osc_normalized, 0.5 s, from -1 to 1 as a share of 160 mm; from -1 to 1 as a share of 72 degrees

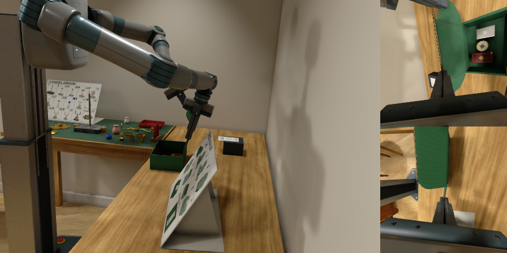R 585 40 190, -26 2 -97, 95 -20 -25, 2. L 595 255 248, 55 -3 -84, -83 6 -55, 2. Base. Camera 570 -1349 610, 1 97 -26, 100 0 6

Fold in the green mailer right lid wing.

[0.000, 0.000, 0.000, 0.000, 0.000, 0.000, 1.00, -0.023, 0.004, -0.015, -0.005, -0.116, 0.002, 1.00, 0.000, 0.000, 0.000]
